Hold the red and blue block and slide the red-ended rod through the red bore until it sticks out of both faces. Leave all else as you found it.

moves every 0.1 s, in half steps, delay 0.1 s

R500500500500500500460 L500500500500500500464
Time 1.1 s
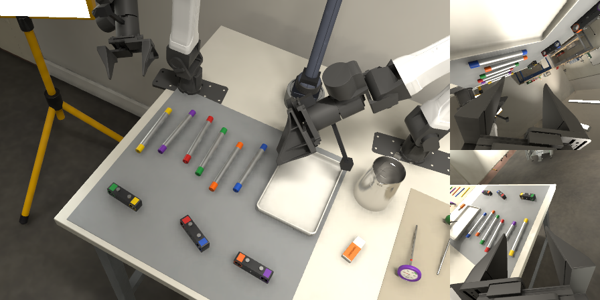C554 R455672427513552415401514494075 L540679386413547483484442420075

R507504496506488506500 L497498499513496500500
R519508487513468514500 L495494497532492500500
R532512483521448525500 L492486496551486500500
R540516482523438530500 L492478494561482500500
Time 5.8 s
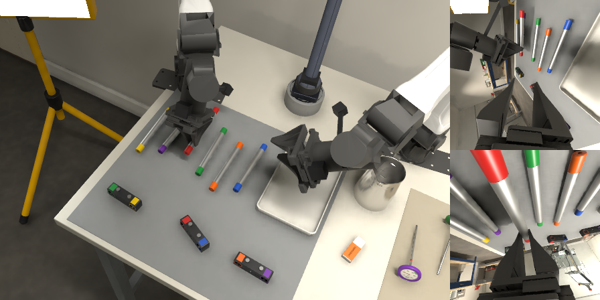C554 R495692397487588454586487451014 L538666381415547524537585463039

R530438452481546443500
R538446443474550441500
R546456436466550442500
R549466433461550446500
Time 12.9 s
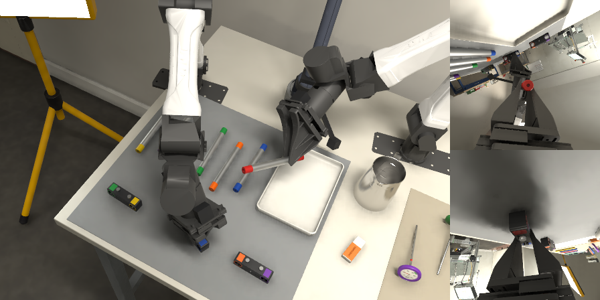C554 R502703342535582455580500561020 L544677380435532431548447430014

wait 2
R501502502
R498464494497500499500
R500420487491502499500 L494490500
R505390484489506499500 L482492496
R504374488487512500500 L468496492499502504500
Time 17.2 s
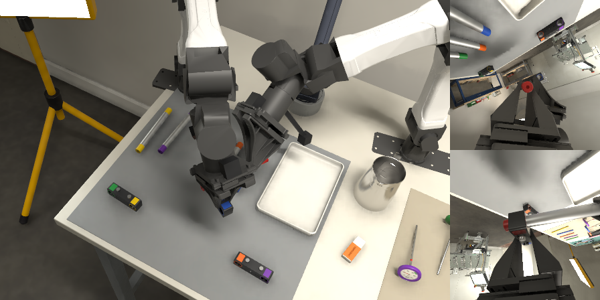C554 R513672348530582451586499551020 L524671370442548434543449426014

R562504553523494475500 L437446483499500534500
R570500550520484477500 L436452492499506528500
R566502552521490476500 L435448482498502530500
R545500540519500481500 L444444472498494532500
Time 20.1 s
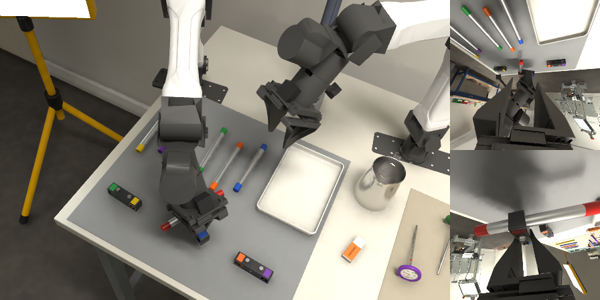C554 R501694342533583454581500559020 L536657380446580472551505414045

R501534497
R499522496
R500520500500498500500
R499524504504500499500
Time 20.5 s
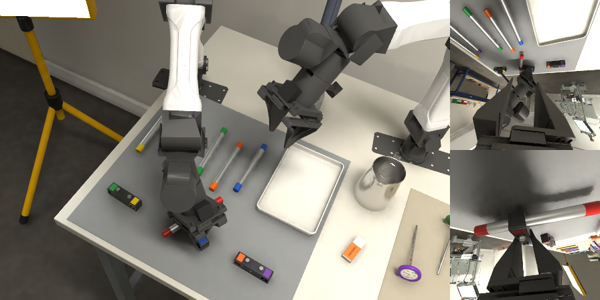C554 R501701342534582454581500559020 L536658380446580472552505414045

R498526507504500501500
R499518504
R499514503502500499500
hold
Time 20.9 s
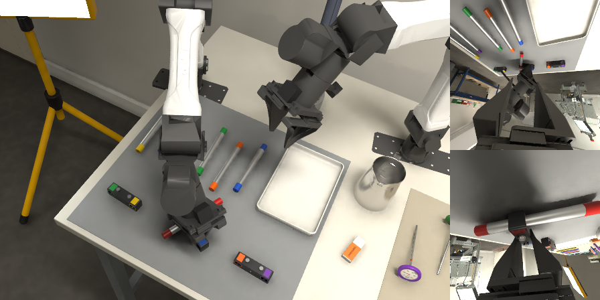C554 R501703343534583455581499559020 L536657380446580472552505414045

hold
R498506501502500499524
R496492499
R492462503498500501500
R489428506494500502500
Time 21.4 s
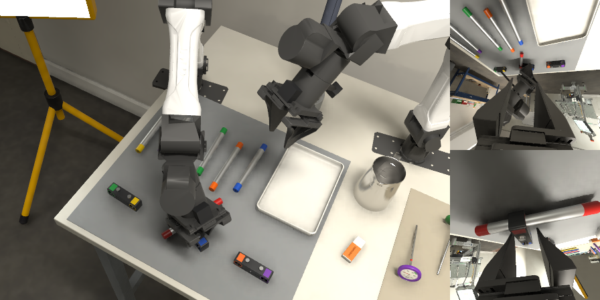C554 R501702343534583456581498559044 L536657380446580472552505414045

R484402514
R480392522
R476400529493500498500
R479418530
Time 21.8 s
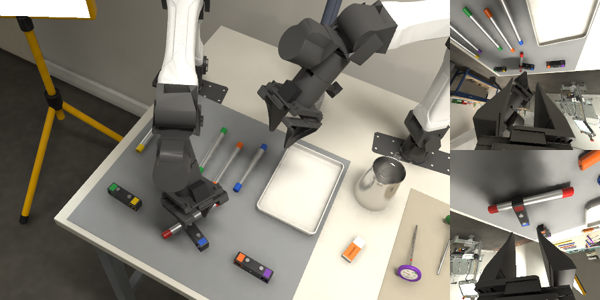C554 R498687347533583455581500559044 L536657380446580472552505414045

R486446522
hold
hold
hold
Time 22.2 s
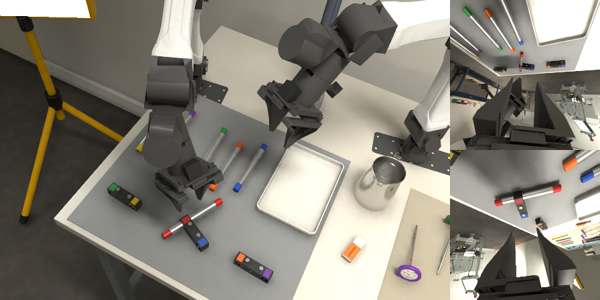C554 R495680351533583455581499559044 L536657380446580472552505414045

hold
hold
hold
hold
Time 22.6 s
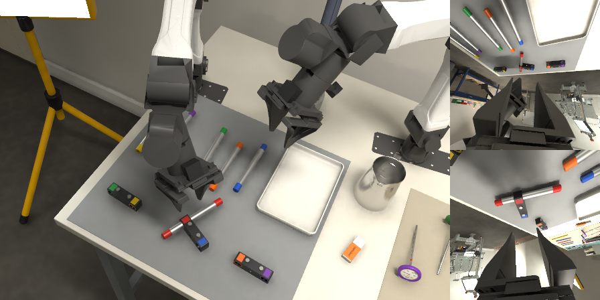C554 R495680351533583455581499558044 L536657380446580472552505414045

hold
hold
hold
hold
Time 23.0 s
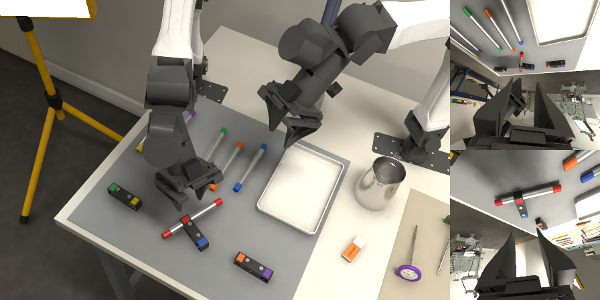C554 R495680351533583455581499558044 L536657380446580472552505414045

done
